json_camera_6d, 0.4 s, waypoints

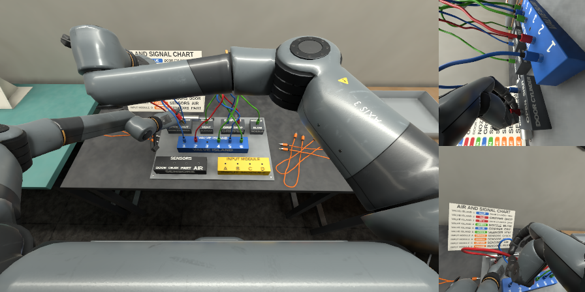R -233 -185 527, -30 35 89, 51 -73 46, 0, tips 18 35 108, 24 52 109, 6 45 63, -14 43 56. L -222 -120 828, -18 -15 97, -89 44 -10, 6, tips 14 -34 124, 24 -55 123, 6 -58 124, -15 -74 121. Base. Head 0 57. Camera 714, 0 -54 -84
{"right": {"position": [-0.233, -0.185, 0.527], "rotation": [-0.808, -0.588, -0.038, 0.510, -0.729, 0.457], "gripper": 0.000, "thumb": [0.018, 0.035, 0.108], "index": [0.024, 0.052, 0.109], "middle": [0.006, 0.045, 0.063], "ring": [-0.014, 0.043, 0.056]}, "left": {"position": [-0.222, -0.120, 0.828], "rotation": [0.415, 0.884, 0.216, -0.891, 0.443, -0.098], "gripper": 0.006, "thumb": [0.014, -0.034, 0.124], "index": [0.024, -0.055, 0.123], "middle": [0.006, -0.058, 0.124], "ring": [-0.015, -0.074, 0.121]}, "base": [0.000, 0.000, 0.000], "head": [-0.001, 0.999]}

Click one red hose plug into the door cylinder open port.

{"right": {"position": [-0.233, -0.184, 0.527], "rotation": [-0.812, -0.582, -0.041, 0.502, -0.732, 0.460], "gripper": 0.000, "thumb": [0.019, 0.043, 0.104], "index": [0.023, 0.045, 0.106], "middle": [0.006, 0.045, 0.063], "ring": [-0.013, 0.041, 0.058]}, "left": {"position": [-0.224, -0.119, 0.827], "rotation": [0.412, 0.885, 0.217, -0.891, 0.441, -0.109], "gripper": 0.000, "thumb": [0.020, -0.054, 0.118], "index": [0.023, -0.046, 0.120], "middle": [0.006, -0.045, 0.116], "ring": [-0.015, -0.075, 0.121]}, "base": [0.000, 0.000, 0.000], "head": [0.000, 0.999]}
